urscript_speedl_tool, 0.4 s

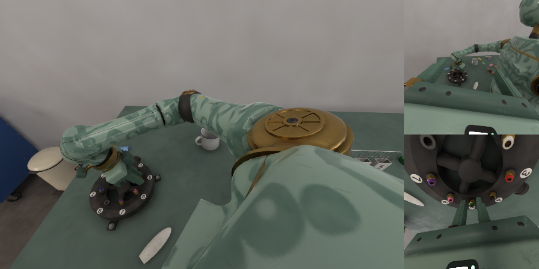R -213 468 275, 34 93 12, -49 7 87, 22. L -334 122 -172, 39 7 92, 91 12 -40, 110. Base. Head -61 44. Camera 530, 0 69 72, 100 0 0

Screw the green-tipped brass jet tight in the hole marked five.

speedl(in_tool([-0.001, 0.000, 0.000, 0.00, 0.00, -0.01]), a=5) # right
rq_move(234) # right
speedl(in_tool([0.000, 0.000, 0.000, 0.00, 0.00, 0.00]), a=5) # left
rq_move(0) # left
set_base([0.000, 0.000, 0.000])
set_head([0.00, 0.00])
